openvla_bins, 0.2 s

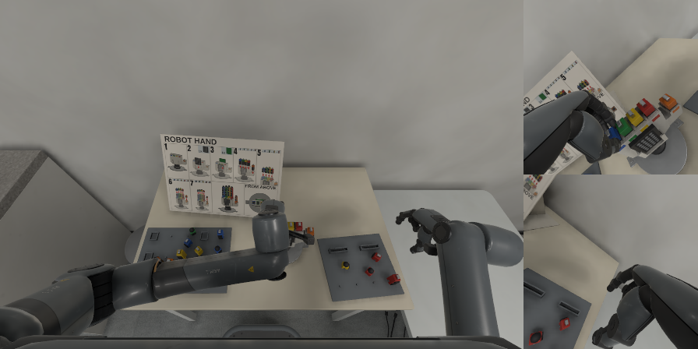R 420 171 661, -1 62 79, 1 -79 62, 46, tips 17 4 124, 27 89 125, 6 44 74, -13 40 66. L 39 152 696, -2 61 79, -9 79 -61, 15, tips 16 -30 123, 25 -63 124, 6 -62 124, -14 -43 56. Base. Head 0 53. Camera 801, 0 -61 -79

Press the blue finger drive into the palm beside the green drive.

128 128 128 128 128 128 123 128 128 128 128 128 128 128 128 128 128 128 128 128 125 123 128 128 128 2 128 128 128 128 128 128 128 128 128 128 128 128 128 128 128 128 128
